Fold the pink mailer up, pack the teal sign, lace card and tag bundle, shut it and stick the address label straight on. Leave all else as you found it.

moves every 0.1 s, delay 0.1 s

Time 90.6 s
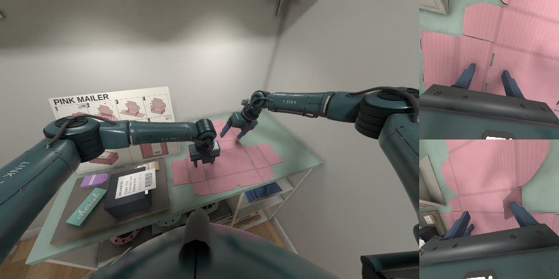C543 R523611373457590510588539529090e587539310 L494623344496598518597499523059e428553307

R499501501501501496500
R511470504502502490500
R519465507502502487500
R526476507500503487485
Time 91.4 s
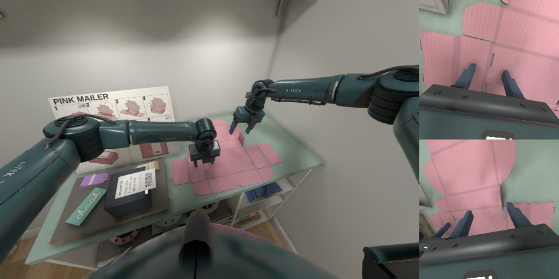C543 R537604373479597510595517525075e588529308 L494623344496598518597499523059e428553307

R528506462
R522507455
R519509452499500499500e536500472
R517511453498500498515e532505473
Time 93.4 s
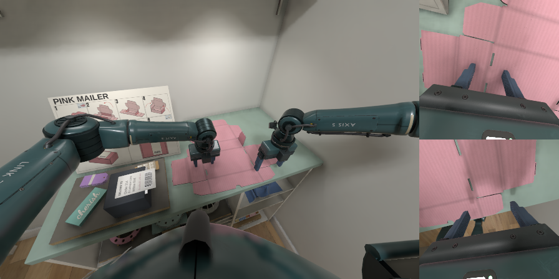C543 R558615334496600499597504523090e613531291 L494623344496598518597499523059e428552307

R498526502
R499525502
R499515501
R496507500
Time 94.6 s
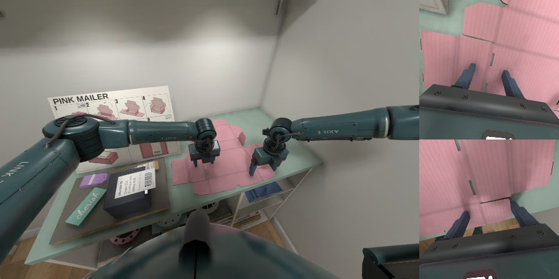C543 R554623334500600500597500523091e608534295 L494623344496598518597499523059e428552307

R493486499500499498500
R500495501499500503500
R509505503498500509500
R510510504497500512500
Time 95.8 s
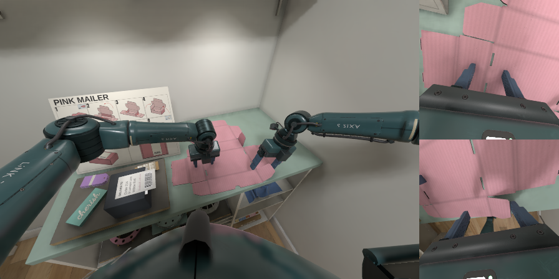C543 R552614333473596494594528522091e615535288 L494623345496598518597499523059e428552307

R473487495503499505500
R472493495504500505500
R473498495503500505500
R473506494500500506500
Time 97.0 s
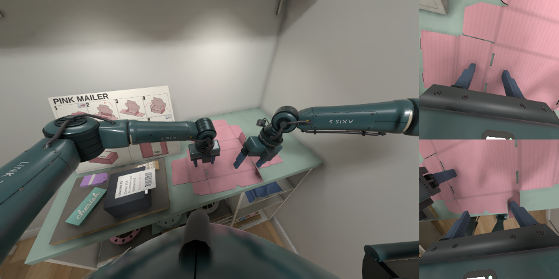C543 R536607330472596500593527524090e611531292 L494623344497598517597499523059e428553307

R534495530505500491474
R527501537506500492500
R515506540507501492500 L499507501
R501513540507502492500 L497494504499500500500
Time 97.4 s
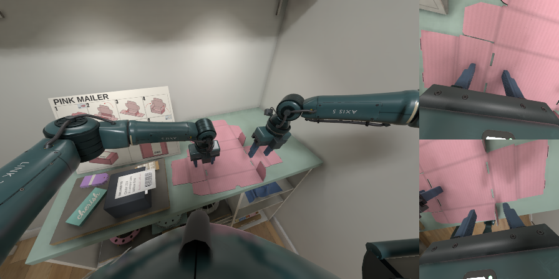C543 R548605343485599508596513525060e611528292 L494623344496598517597499523059e428553307

R492520538506502492500 L493480510497500499530
R490528529505501494500e471507524 L487474520495499498500
R492533517504500496500 L482480526493500497500
R496531508 L480490530492500496500
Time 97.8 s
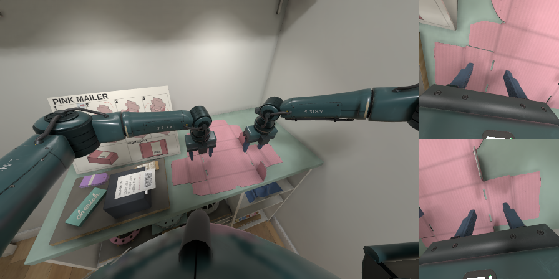C543 R546614356495599515597501523060e601530301 L490615350499599512597499523073e426549307

R498524502 L481496529492500496500
R500520500 L486501520494500497500
R500517500 L492503511
R500511500 L497504505499500500500
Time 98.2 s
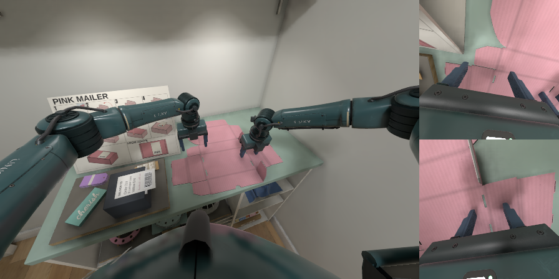C543 R545623357496599517597500523060e597535304 L483614360504600502597496523089e427550307

L499503503
hold
hold
L500501501
hold
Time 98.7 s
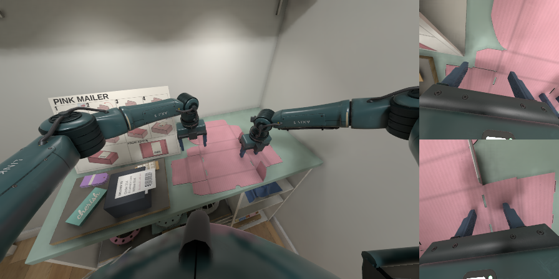C543 R545623358496598517597500523060e597535305 L483614361504600501597496523089e428550308

hold
L501502502
hold
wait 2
L501515502
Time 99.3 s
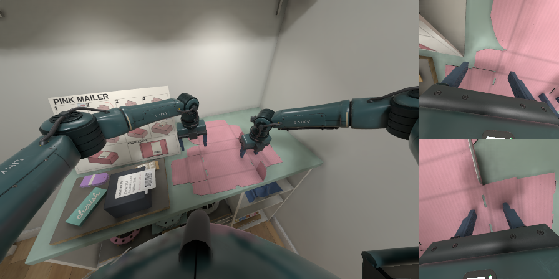C543 R545623358496598517597500523060e597535305 L483615361504600501597496523089e428550308

L503527502
L503526501500501500500
L503515501
L504507502
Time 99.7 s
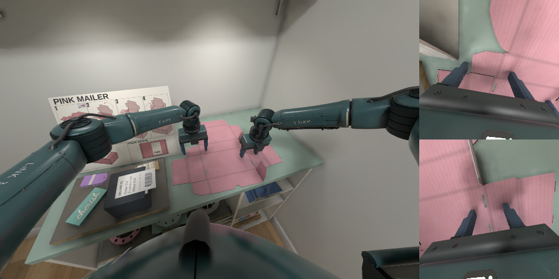C543 R545623358496599517597500523060e597535305 L484622361504600501597496523089e431554308

L506504503
L508504503
L509504503
L508502502499500501500
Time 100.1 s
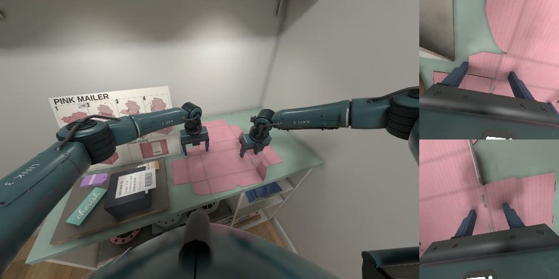C543 R545623358496598517597500523060e597535305 L485623362503600501597496523090e433555308

L507499502499500501500
L508496501499500502500
L508492501500500502500
L511488502500500502500
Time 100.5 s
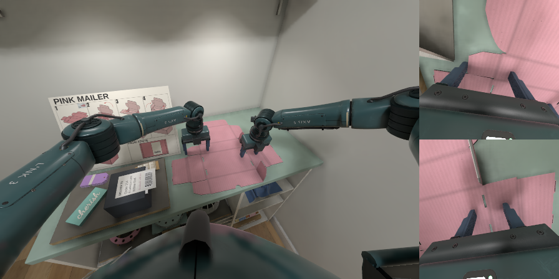C543 R545623358496599517597500523060e597535305 L486623362500600500597500523091e436554308

L511486502499500501500
L504495499500501496500
L495506497502501490500
L494512497502500487500
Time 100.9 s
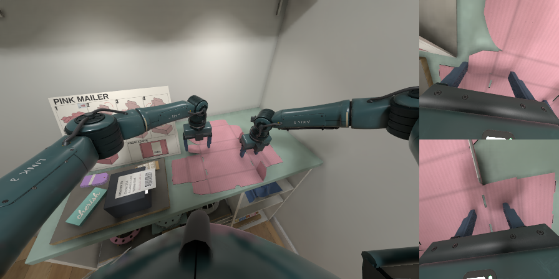C543 R545623358496598517597500523060e597535305 L486618363498600500597502523090e437552309

L497510500502499488500
L503506502502499492500
L507500503501500495500
L510490503501500492500
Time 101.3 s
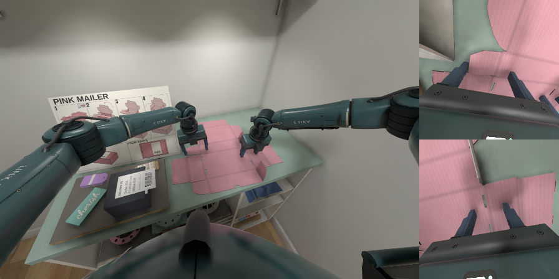C543 R545623358496598517597500523060e597535305 L485622362513599504596486523089e426555307

L511481503503500488500
L516477503503501487500
L521477505503501489500
L525482509508501494500
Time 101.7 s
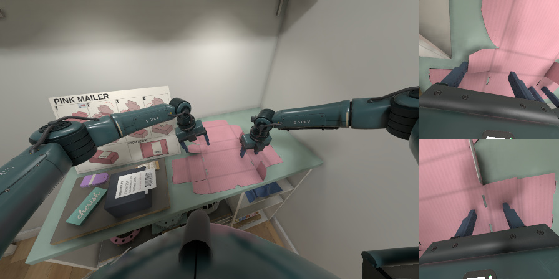C543 R546623358496598517597499523060e597535305 L488615363526596507594474522090e422554306

L525487513513500500500
L527492514514500501500
L527497512513501499500
L527506509508501496500
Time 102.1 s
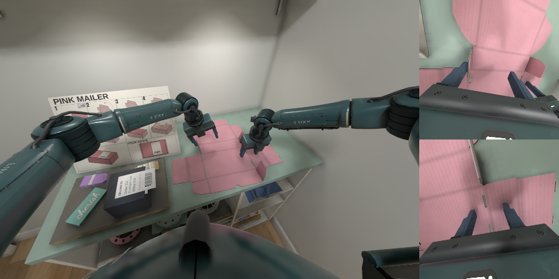C543 R545623358496598517597500523060e597535305 L498608367529593521593467517089e425552307

L525515508504501494500
L521526506502501495500
L514528505
L501501502499499504500
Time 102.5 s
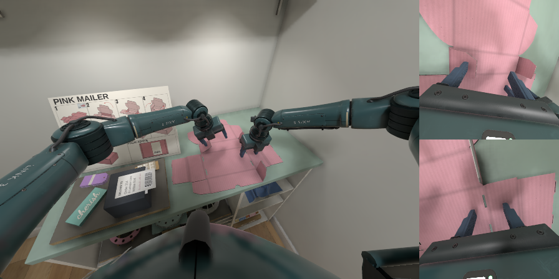C543 R545623358496598517597500523060e597535305 L509613370535589528591460512089e431556307

L489470500497498509500
L481465498495497512500
L475475495494497512486
L468488485492498510500
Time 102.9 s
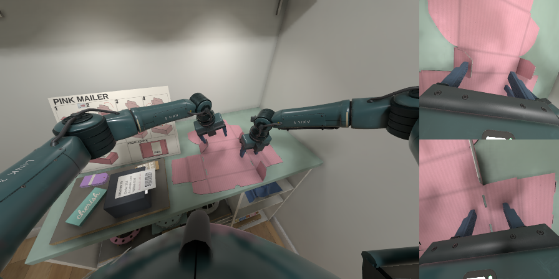C543 R545623358496598517597500523060e597535305 L505607369524593526594471516089e433550309

L462495475491499507500
L468500465492499505500
L480502459495499504500
L494506453497500502500
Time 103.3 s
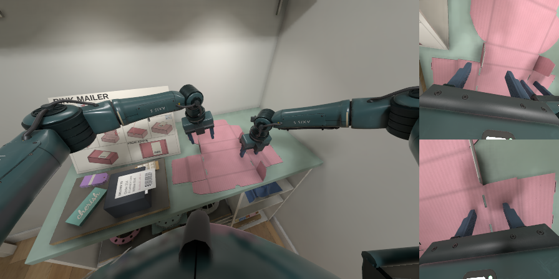C543 R545623358496598517597500523060e597535305 L492603359513598516596484521075e423546307

L502508450
L506510449498500500500
L506511450497500501514
L506516454495500503500
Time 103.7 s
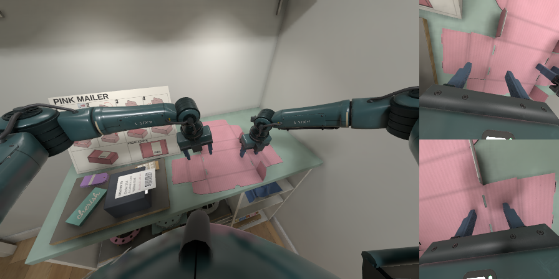C543 R545623358496598517597500523060e597535305 L491605338511598514597486521075e414546305

L506520460492499504500
L505519471491499504500
L503516481492500504500
L502509491
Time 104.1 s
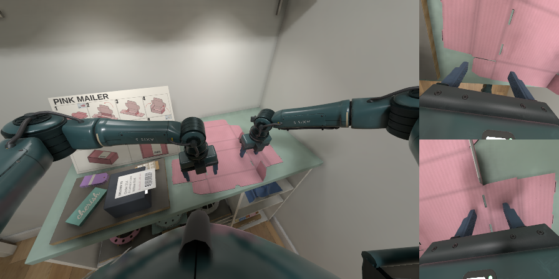C543 R545623358496598517597500523060e597535305 L493613321506600505597493523089e416550305

hold
L500501501
hold
L500503502
L500515502
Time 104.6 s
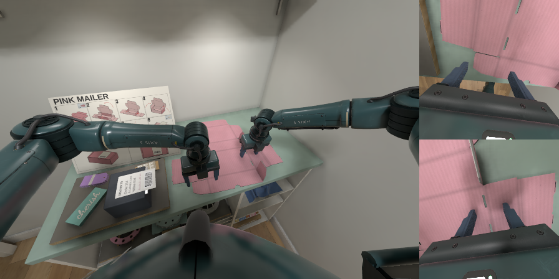C543 R545623358496598517597500523060e597535305 L493615318504600501597496523089e417551305

L500526503499501500500
L500524502
L501515502500501500500
L504507502
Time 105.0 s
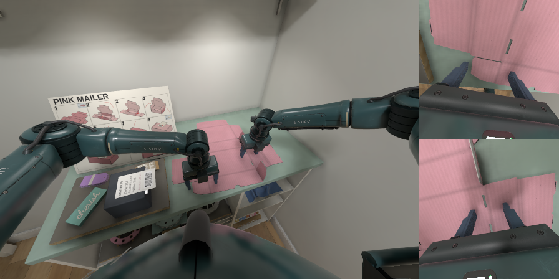C543 R545623358496598517597500523060e597535305 L493622319504600501597496522089e418555305

L506503502
L509503503
L509503503500500500500
L507501502500500501500
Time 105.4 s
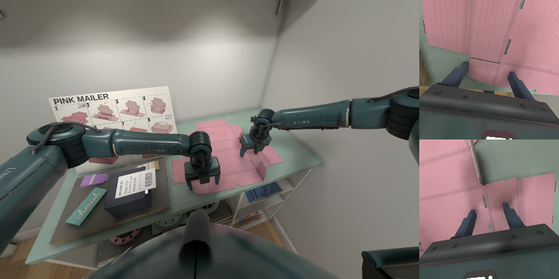C543 R545623358496598517597500523060e597535305 L495624320503600501598497522090e420555305

L506499502500500501500
L506496503499500501500
L506492503500500501500
L509487504500501502500
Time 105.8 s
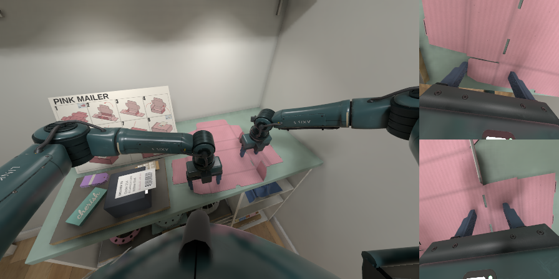C543 R545623358496598517597500524060e597535305 L496622319500600499597500522091e423554306

L509485504500501502500
L502494502501501496500
L493505500502501490500
L491510500503500487500
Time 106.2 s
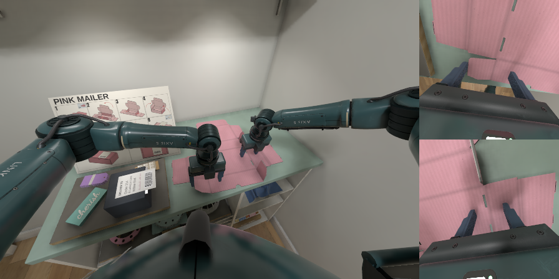C543 R545623358496598518597500524060e597535305 L496619319500600500598500522089e421553306

L496509500503500488500
R500511498 L504505501502500492500
L508500502501500495500
L509490503501500493500
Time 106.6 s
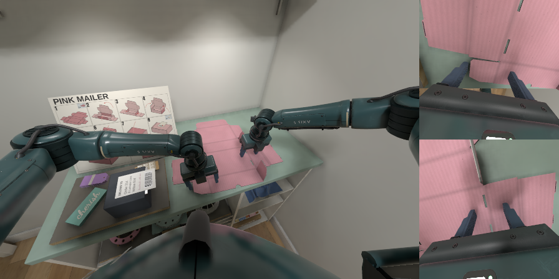C543 R545623358496598517597500524060e597535305 L495622319514599503597486522089e414556303

L509480503502500489500
L514475505503500487500
L519477506503501489500
L524482507504501493500
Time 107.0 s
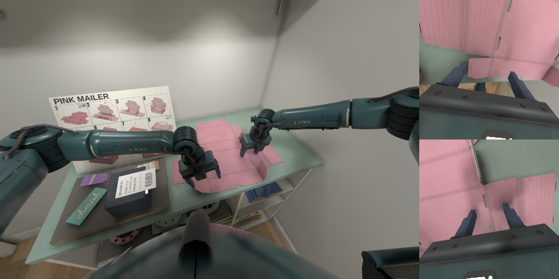C543 R546623358496598517597500524060e597535305 L498615320526596506594474522090e410555302

L527487508505500497500e519492509
L528492509505500498500
L527498509505500497500
L527507508504501495500
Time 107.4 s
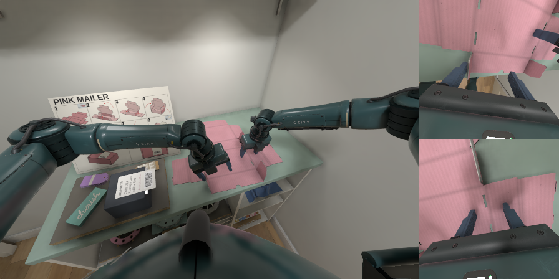C543 R545624358496598518597500524060e597535305 L508609323532594512592467519089e416553304

L526515507502501494500
L521525505501501495500
L514527504
L501501501499499504500
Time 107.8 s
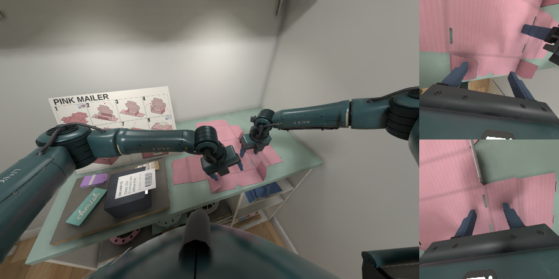C543 R545624358496598517597500524060e597535305 L519614325538591515590460517089e424558305

L489470499498499509500
L481465498497499512500
L474475498496499513485
L465486502498499512500
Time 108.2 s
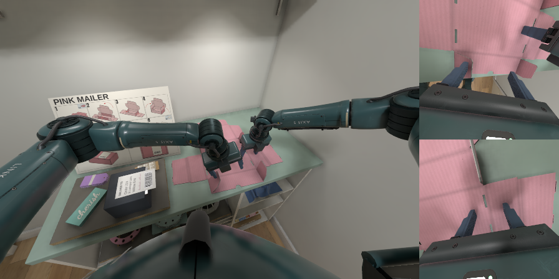C543 R545624358496598517597500524060e597535305 L515608325528595513594470519089e426552307

L455493507500499509500
L450498510501499507500
L450501511501500505500
L452505511500500503500
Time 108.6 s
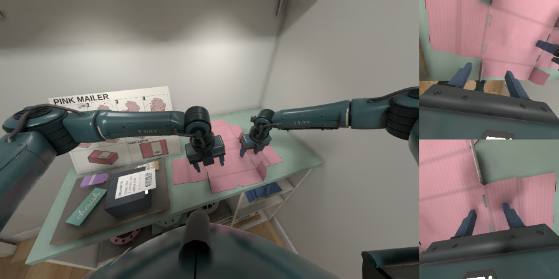C543 R545624358496598517597500524060e597535305 L498603326514598513597483520074e416546305

L453508511
L454510511499500501500
L457512511498500502485
L466516511495500503500
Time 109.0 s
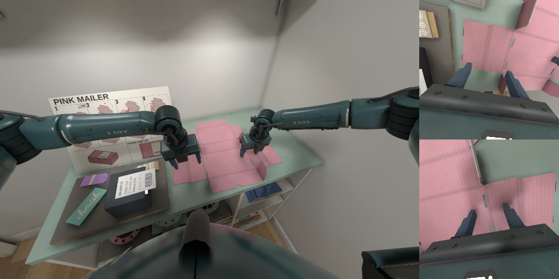C543 R545624358496598517597500524060e597535305 L478606331512598513597486520074e401546298

L476520512492499503500
L487519511492499504500
L495515508494500503500
L499508504497500502500
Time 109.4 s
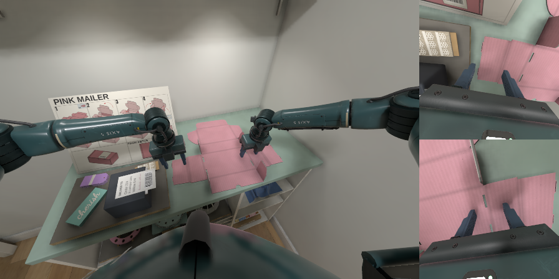C543 R545624358496598517597500524060e597535305 L467613336507600504597492522059e398548296

hold
hold
hold
L502514501
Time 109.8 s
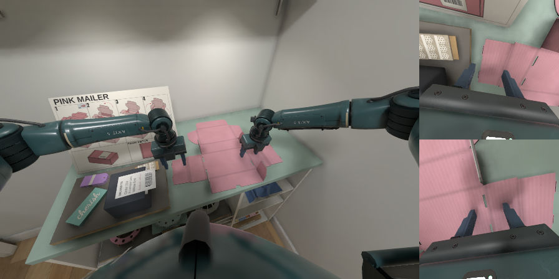C543 R545624358496598517597500524060e597535305 L466615336506600502597494522059e400549297

L503526501
L503525501
L502515502
L504508502
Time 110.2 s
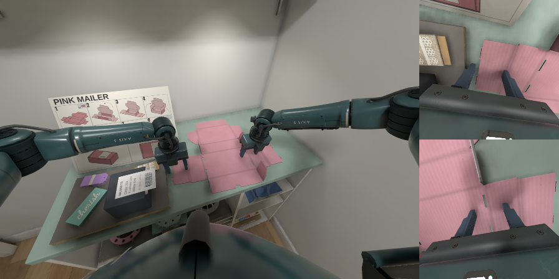C543 R545624358496598517597500524060e597535305 L467623337506600502597494522059e401553297

L506504502
L509503503
L510503503
L507502502499499502500
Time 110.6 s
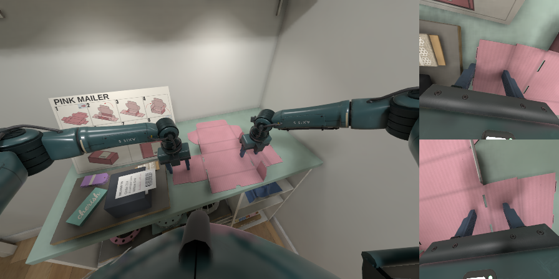C543 R545624358496598518597500524060e597535305 L469624337505600501597495522060e403554298

L506499502498499506500
L506498502497500510500
L507495502497500512500
L511487503498500509500
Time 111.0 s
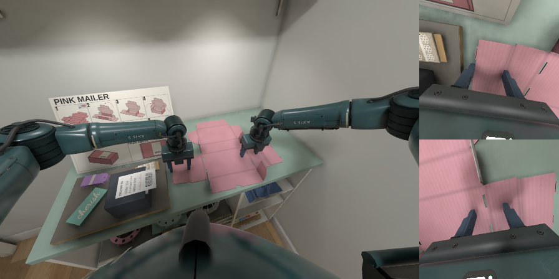C543 R545624358496598518597500524060e597535305 L470622337490599497597511523061e411552303

L516480504499501506500
L520480506498501508500
L522487506498501511500
L517495505499500507500
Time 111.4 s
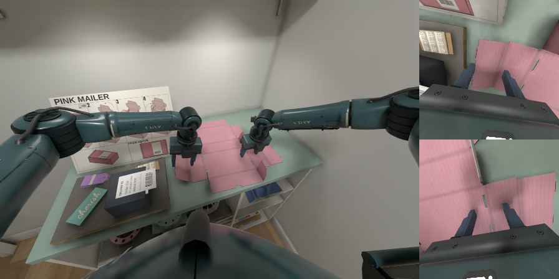C543 R546624359496598518597500524060e597536305 L474615338476597494594524522061e420548306

hold
hold
L504505502500501497500
hold
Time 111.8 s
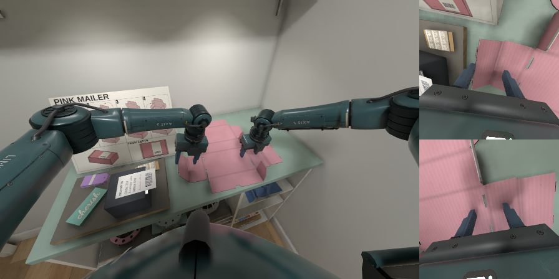C543 R545624359496598518597500524060e597535305 L476613339471595493593530522061e427546308

hold
L493507499502501490500
L483510496504501482500
L480515496505500479500
L484516497504500481500
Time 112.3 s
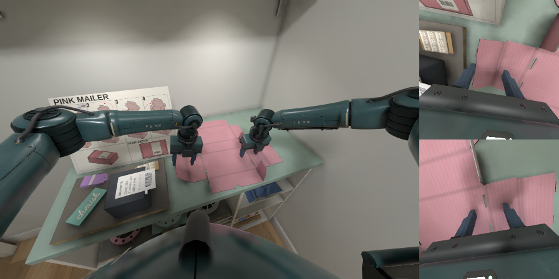C543 R545624358496598518597500524060e597535305 L472615338483598496596518522059e416548305

L491517498504500481500
L498515500504500482500
L505507502503500487500
L511497503502500492500
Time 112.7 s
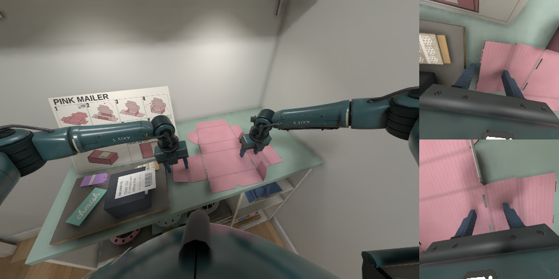C543 R545624358496598517597500524060e597535305 L468622337510599503597489522059e400554296

L515491504502500491500
L517489505502500488500
L522491506503500486500
L525493507503500487500
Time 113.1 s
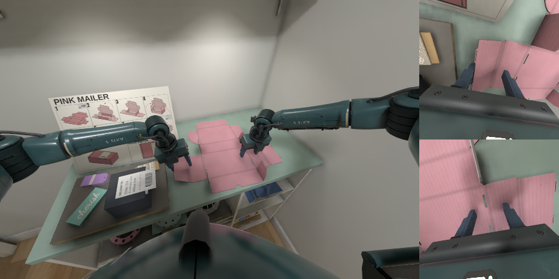C543 R545624358496598518597500524060e597535305 L473618338525597506594475522060e397555294

L523493506503501490500
L518491506503500494500e503498503
L514487505504500499500
L512482506505500504496
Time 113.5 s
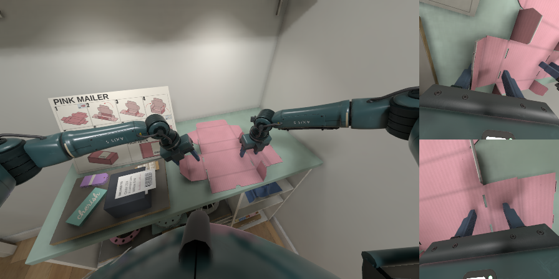C543 R545624358496598517597500524060e597535305 L482614340538592510590461520060e398556294

L516478509506500507500
L521479511506500510494
L526482511506499511500
L531486512505499510500
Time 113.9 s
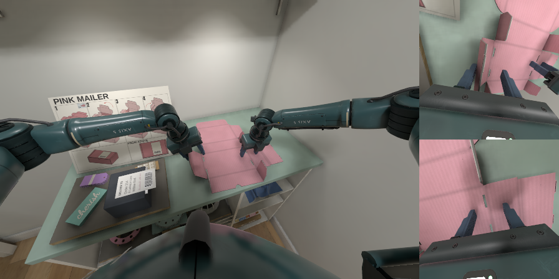C543 R545623358496598518597500524060e597535305 L488606342529594517593468518054e405550300

L538493513502499508500
L537498511500499506496
L506497503499499504500
L470492494499499504495
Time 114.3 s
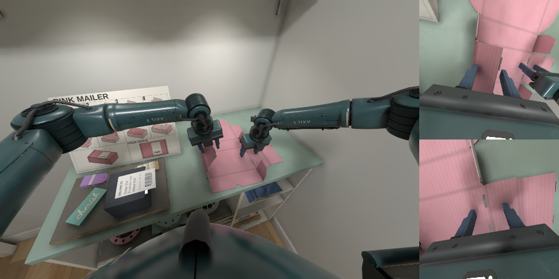C543 R545623358496598517597500524060e597535305 L502602347517596521596479518050e423545307

L456488491497499504500
L463486489494499505477
L482485485496499504500
L500484479501500502500
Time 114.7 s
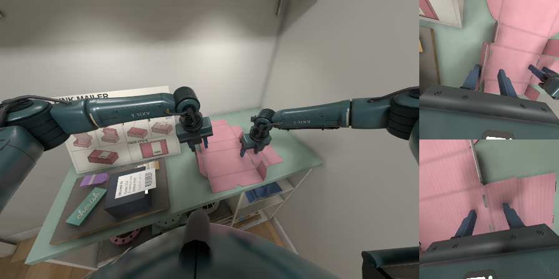C543 R545623358496598517597500524060e597535305 L489597343510598517597486520036e414541305

L512493469504500502500
L517502462505500502500
L519509458505500502500
L518511459505500502500
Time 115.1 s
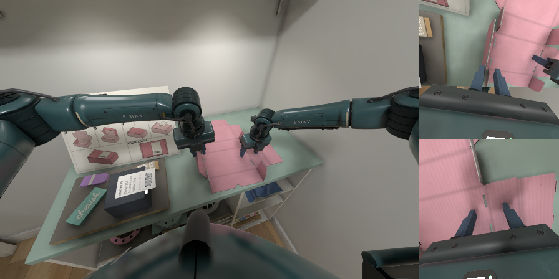C543 R545623358496598517597500524060e597535305 L492593330507597522597488520022e414538304

L516516467504500502500
L512521478503500501500
L507522490e511507503
L504518499500500500500
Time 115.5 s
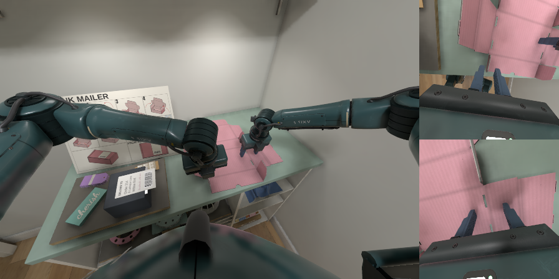C543 R545623358496598518597500524060e597535305 L498600316504596529597490520022e421540307

L502511503
hold
L499501501
hold
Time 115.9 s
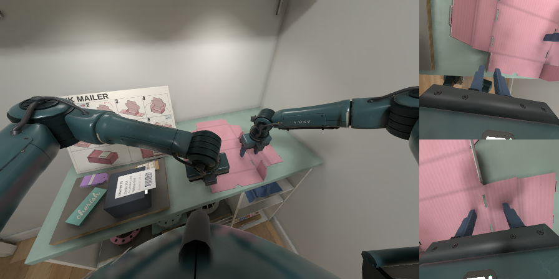C543 R545623358496598517597500524060e597535305 L499605315504596529597490520022e423542307

R498510497499500500517
R491502496
R482495494
R473493492
